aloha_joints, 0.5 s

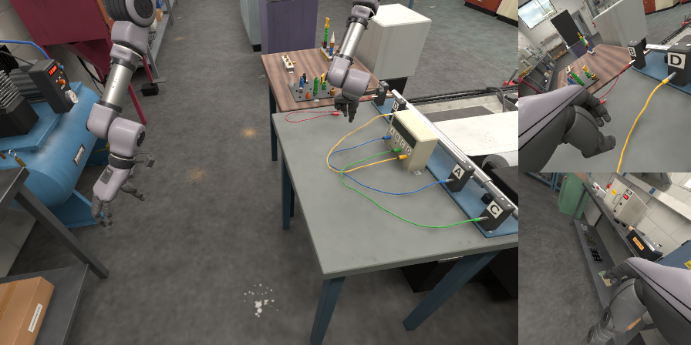R joints 47 -6 3 146 13 -144, 611 -92 100, 3 0 -100, 100 -4 3, 96, tips 15 -12 123, 26 105 124, 5 106 125, -16 106 122, -40 102 103. L joints -57 3 101 19 -78 -150, -159 269 88, -7 9 -99, 81 58 0, 24, tips 15 -28 124, 22 -66 126, 5 -66 125, -11 -40 66, -27 -38 60. Torso joints 805. Base. Camera 768 528 702, -56 -44 -70, -57 82 -6
[-1.000, 0.051, 1.764, 0.337, -1.368, -2.620, 0.25, 0.015, -0.028, 0.124, 0.022, -0.066, 0.126, 0.005, -0.066, 0.125, -0.011, -0.040, 0.066, -0.027, -0.038, 0.060, 0.821, -0.103, 0.045, 2.552, 0.227, -2.521, 1.00, 0.015, -0.012, 0.123, 0.026, 0.105, 0.124, 0.005, 0.106, 0.125, -0.016, 0.106, 0.122, -0.040, 0.102, 0.103, 0.805, 0.000, 0.000, 0.000]

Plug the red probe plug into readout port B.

[-1.001, 0.055, 1.766, 0.338, -1.368, -2.617, 0.25, 0.015, -0.027, 0.124, 0.022, -0.067, 0.126, 0.005, -0.067, 0.125, -0.012, -0.040, 0.066, -0.027, -0.038, 0.060, 0.814, -0.104, 0.058, 2.566, 0.230, -2.535, 1.00, 0.015, -0.012, 0.123, 0.026, 0.105, 0.124, 0.005, 0.106, 0.125, -0.016, 0.106, 0.122, -0.040, 0.102, 0.103, 0.805, -0.052, -0.081, -0.001]
